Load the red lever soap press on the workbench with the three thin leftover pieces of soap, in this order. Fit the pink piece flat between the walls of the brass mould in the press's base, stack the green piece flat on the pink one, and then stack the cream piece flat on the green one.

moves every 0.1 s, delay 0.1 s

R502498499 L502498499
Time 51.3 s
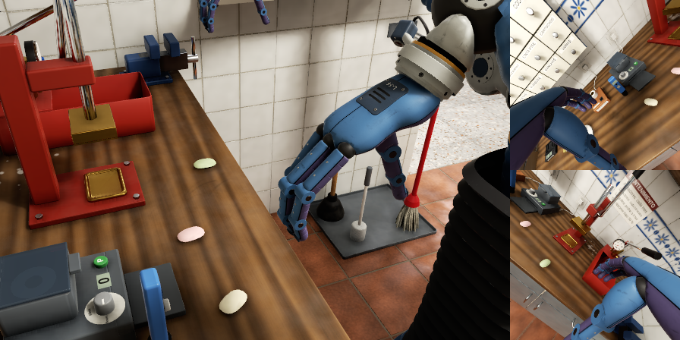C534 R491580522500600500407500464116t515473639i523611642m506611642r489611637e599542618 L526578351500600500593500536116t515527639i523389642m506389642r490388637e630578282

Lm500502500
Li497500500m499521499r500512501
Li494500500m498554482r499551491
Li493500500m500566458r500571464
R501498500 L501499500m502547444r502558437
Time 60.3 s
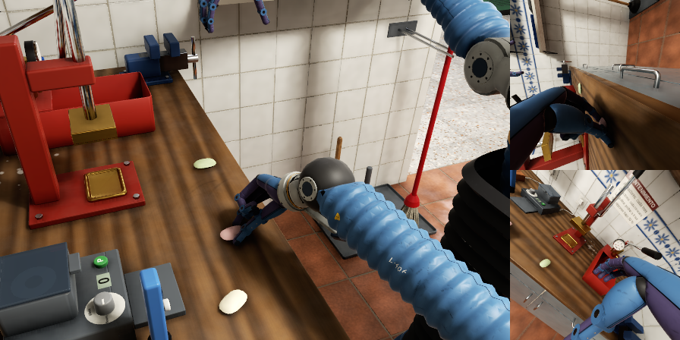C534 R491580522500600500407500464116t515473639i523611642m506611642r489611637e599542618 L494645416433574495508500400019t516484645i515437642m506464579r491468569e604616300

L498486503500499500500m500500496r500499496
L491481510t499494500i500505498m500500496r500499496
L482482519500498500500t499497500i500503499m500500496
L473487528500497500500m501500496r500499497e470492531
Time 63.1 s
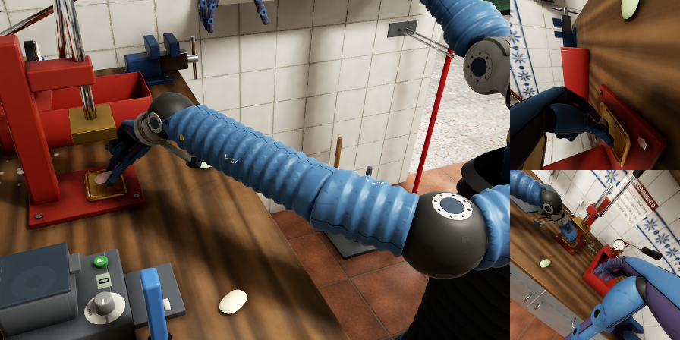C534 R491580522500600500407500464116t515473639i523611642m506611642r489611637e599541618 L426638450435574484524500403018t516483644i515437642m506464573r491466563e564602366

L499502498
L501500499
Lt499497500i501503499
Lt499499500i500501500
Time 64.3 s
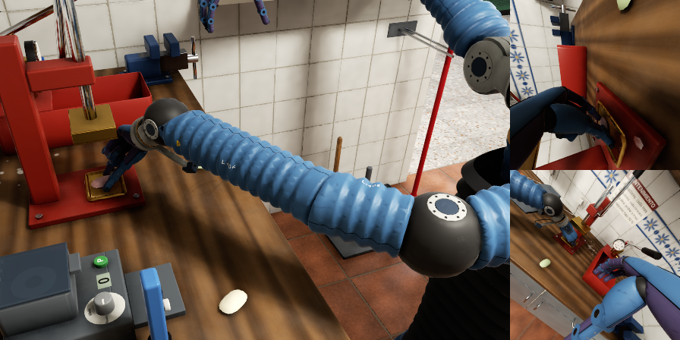C534 R491580522500600500407500464116t515473639i523611642m506611642r489611637e599541618 L424640450435574484524500403023t516487644i515433642m506465573r491466563e564604368

L503494500t499505499i500496500m500500502r500501502
L507488501t498507499i500494500m500500503r500502505
L516486503t498505499m500501504r500501505
L528488507t499500500m500501504r500501504e503492485
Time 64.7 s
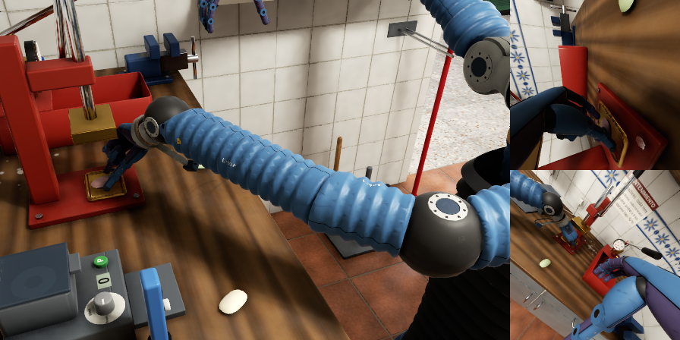C534 R491580522500600500407500464116t515473639i523611642m506611642r489611637e599541618 L426638451435574484524500403033t515494644i515428642m506465575r491468566e565602365

L538492512501501500500t500497500m500501504r500500503e505493479
L546495517501503500500m500500503e506496478
L550497519500505500500m500500503r500500501e506500480
L551498521500507499500e506502483
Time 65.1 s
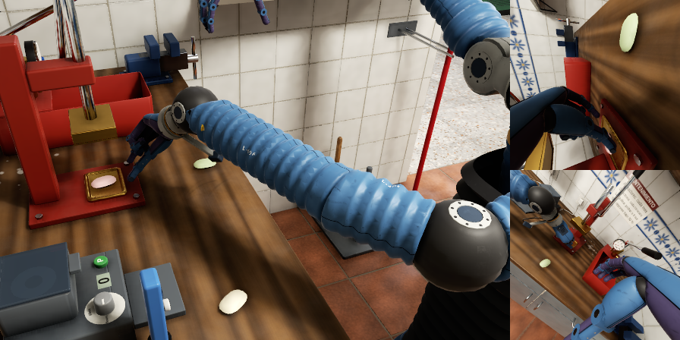C534 R491580522500600500407500464116t515473639i523611642m506611642r489611637e599542618 L439636455434574485522500403031t516492644i515426642m506465578r491468570e567599356

L550500522500509499500e505504486
L550500522500509499500t499500500e504504489
L548500521500509500500e504505490
L546500521500509500500e503505493
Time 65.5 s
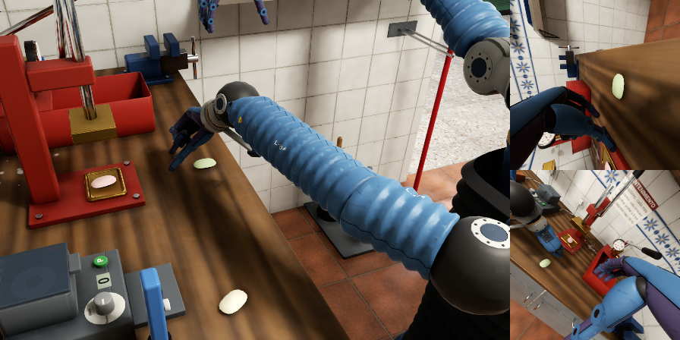C534 R491580522500600500407500464116t515473639i523611642m506611642r489611637e599542618 L460636465433574492512500401031t516491644i515426642m506465579r491468570e570599348

L540500517500508499500e502504495
L532499514500506499500e501503498
L521499509500504499500e500503500
L511499504
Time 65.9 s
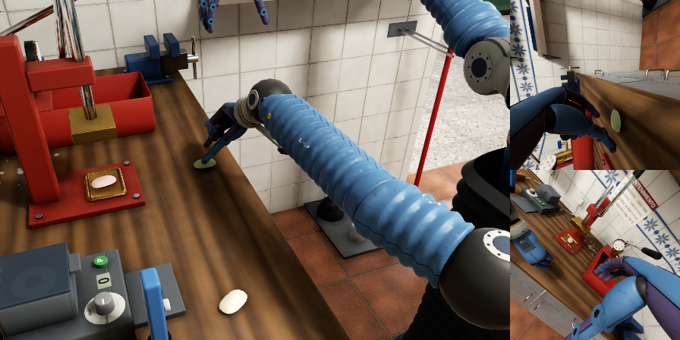C534 R491580522500600500407500464116t515473639i523611642m506611642r489611637e599542618 L476636473433574499501500400031t516492644i515426642m506465579r491468570e572599344

hold
hold
hold
L497504500501501500500
